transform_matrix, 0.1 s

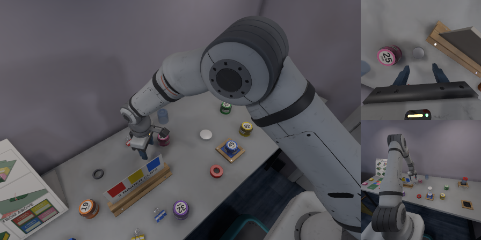R 639 148 54, 0 0 -100, -57 82 0, 60. Camera 256 294 666, 50 -42 -75, -67 -74 -3
matrix: -0.824 -0.566 0.003 0.639 -0.566 0.824 0.000 0.148 -0.002 -0.002 -1.000 0.054; gripper: 0.060

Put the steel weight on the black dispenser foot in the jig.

matrix: -0.844 -0.537 0.003 0.632 -0.537 0.844 0.000 0.142 -0.002 -0.001 -1.000 0.052; gripper: 0.050
